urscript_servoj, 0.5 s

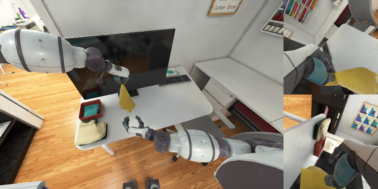R joints 29 49 -78 131 -40 -31 -5, 426 30 463, 95 18 -26, -19 98 0, 42, tips 21 27 153, 30 89 154, 6 89 155. L joints 118 46 -124 116 81 -27 -11, 629 79 634, 35 6 -94, -19 98 -1, 0, tips 21 -49 154, 29 -63 155, 9 -62 155. Torso joints 569. Base. Head -5 48. Camera 104 -7 1073, 67 -6 -74, -9 -100 0
servoj([0.5148, 0.8576, -1.3649, 2.2939, -0.6990, -0.5497, -0.0888]) # right
rq_move(166) # right
set_thumb([0.021, 0.027, 0.153]) # right
set_index([0.030, 0.089, 0.154]) # right
set_middle([0.006, 0.089, 0.155]) # right
servoj([2.0589, 0.8008, -2.1690, 2.0175, 1.4204, -0.4627, -0.1949]) # left
rq_move(255) # left
set_thumb([0.021, -0.049, 0.154]) # left
set_index([0.029, -0.063, 0.155]) # left
set_middle([0.009, -0.062, 0.155]) # left
set_torso([0.569])
set_base([0.000, 0.000, 0.0000])
set_head([-0.0865, 0.8361])

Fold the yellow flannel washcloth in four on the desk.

set_middle([0.006, 0.089, 0.154]) # right
servoj([2.0590, 0.8006, -2.1691, 2.0176, 1.4208, -0.4631, -0.1957]) # left
set_thumb([0.026, -0.086, 0.136]) # left
set_index([0.028, -0.037, 0.143]) # left
set_middle([0.007, -0.049, 0.148]) # left
